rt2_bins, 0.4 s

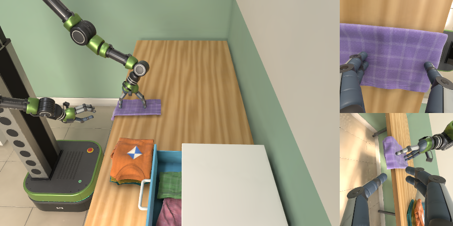R 341 -80 831, 82 48 -31, 37 -3 93, 40, tips 0 -29 145, 12 28 146, -12 28 146. L 544 26 797, 3 -20 -98, -100 -5 -2, 123, tips 0 71 145, 12 -69 146, -12 -70 147. Base. Camera 804 -1090 1765, -3 74 -67, 100 3 -1

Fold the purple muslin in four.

0 128 128 128 128 128 128 174 128 128 128 128 128 128 128 128 128 136 132 128 128 128 124 9 128 127 127 128 128 128 128 128 128 128 128 128
